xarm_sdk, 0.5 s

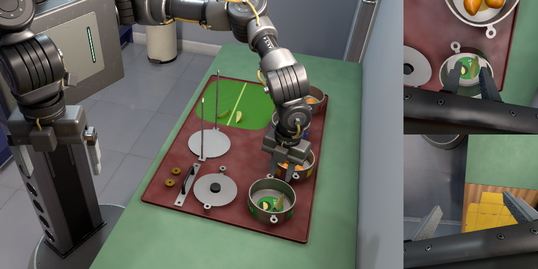R 440 -242 361, 0 0 -100, 76 65 0, 110. L 646 237 100, 0 0 -100, 99 11 0, 32. Base. Camera 950 -485 867, -48 60 -64, 78 63 1
right.set_servo_cartesian([440.5, -241.7, 361.1, 179.8, 0.0, 130.2])
right.set_gripper_position(850)
left.set_servo_cartesian([646.2, 237.3, 99.8, 179.7, -0.1, 96.3])
left.set_gripper_position(245)
base.move(0.0, 0.0, 0.0)

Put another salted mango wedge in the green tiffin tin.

right.set_servo_cartesian([440.6, -240.7, 361.5, 179.8, 0.1, 130.2])
left.set_servo_cartesian([571.3, 337.4, 109.0, 179.9, 0.1, 96.3])
